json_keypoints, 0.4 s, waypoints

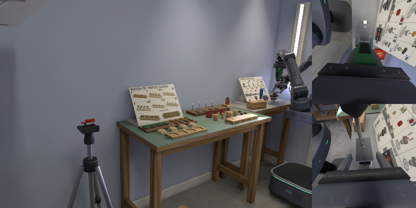R 439 -127 132, -2 82 -57, 100 3 0, 74. L 438 -122 304, 0 0 -100, 100 1 0, 42. Base. Camera -902 2296 548, 81 -54 -23, -55 -84 2
{"right": {"points": [442.1, -225.3, 199.9, 392.3, -128.0, 131.5, 486.3, -125.4, 131.5]}, "left": {"points": [437.9, -122.5, 424.5, 468.8, -121.7, 304.5, 407.0, -122.4, 304.5]}, "base": [0.0, 0.0, 0.000]}

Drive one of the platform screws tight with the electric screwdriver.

{"right": {"points": [441.5, -224.9, 159.7, 392.1, -127.8, 90.9, 486.1, -125.5, 90.9]}, "left": {"points": [437.7, -122.5, 425.5, 462.4, -121.8, 305.5, 412.8, -122.3, 305.5]}, "base": [0.1, -0.1, 0.000]}
